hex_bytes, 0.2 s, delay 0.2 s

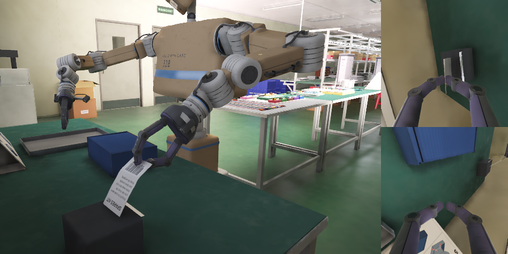R -460 219 961, 18 70 -69, 29 -71 -65, 3, tips 0 -10 146, 0 10 146. L -100 195 519, -68 60 -43, 50 80 32, 0, tips 0 8 143, 0 -5 143. Base. Camera 1159, 0 23 97, 100 -1 0

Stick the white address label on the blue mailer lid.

800800800800800800F8F800800800800800800A8B7C081C81787F835FFF800800800800800800800800800
